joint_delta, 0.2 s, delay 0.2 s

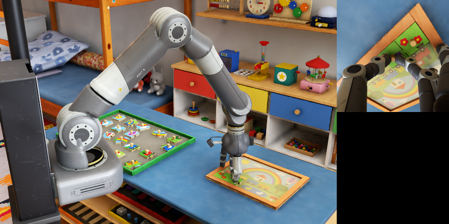R joints 5 42 8 103 -22 41 -69, 608 16 38, 1 -3 -100, 38 92 -2, 6, tips 0 -15 175, 30 95 177, 0 14 178, -30 95 177. Torso joints 740. Base. Camera -130 -1078 845, 37 84 -39, 91 -40 -2

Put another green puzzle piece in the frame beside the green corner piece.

R500500500500500500500509t500495500i500501499m500505501r500501499
